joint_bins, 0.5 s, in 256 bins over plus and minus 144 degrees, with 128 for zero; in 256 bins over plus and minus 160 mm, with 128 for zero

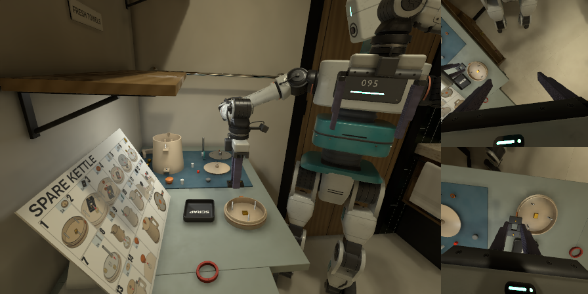R joints 31 59 -29 108 66 -104 92, 412 -365 886, -1 0 -100, 88 48 -1, 33. L joints 110 3 -84 74 -72 102 -106, 439 -37 1137, 0 0 -100, 0 100 0, 128. Torso joints 394. Base. Camera 1043 -163 1261, -86 -36 -35, -40 91 5

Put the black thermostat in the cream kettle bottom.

136 119 116 119 123 132 130 47 128 128 128 128 128 128 128 255 129 128 128 128
